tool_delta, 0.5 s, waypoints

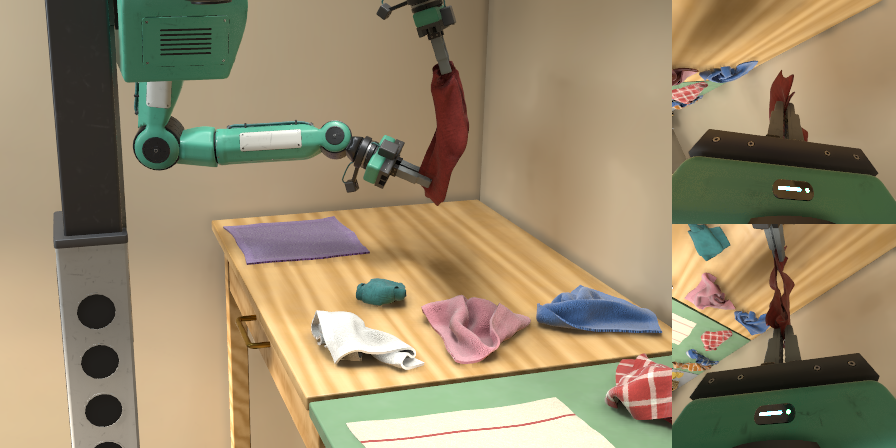R 220 289 1983, 31 94 -10, 25 2 97, 4. L 188 525 1993, 91 36 -21, 35 -41 84, 4. Base. Camera 846, 0 30 95, 100 0 0

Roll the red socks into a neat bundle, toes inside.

R503502497499503498498 L498494503490486532499 B500500500
